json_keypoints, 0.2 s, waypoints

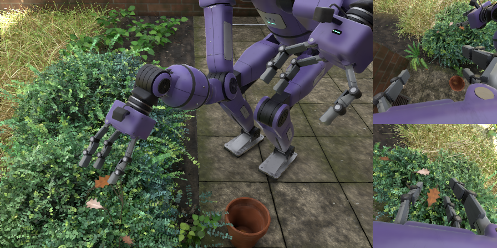R 791 -3 481, 73 4 -68, 13 -99 9, 64. L 531 311 702, 64 -19 -75, -30 -95 -2, 128. Camera 1010 504 1024, -55 -56 -62, -71 70 0
{"right": {"points": [704.0, -7.9, 562.6, 785.8, 38.2, 476.9, 797.1, -45.0, 484.3]}, "left": {"points": [454.8, 333.7, 791.9, 508.9, 240.8, 700.6, 553.8, 381.8, 703.7]}}

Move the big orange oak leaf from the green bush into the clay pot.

{"right": {"points": [712.2, -12.4, 533.4, 795.0, 29.9, 448.1, 804.6, -47.5, 454.9]}, "left": {"points": [454.5, 333.8, 791.6, 508.6, 240.9, 700.4, 553.5, 381.9, 703.5]}}
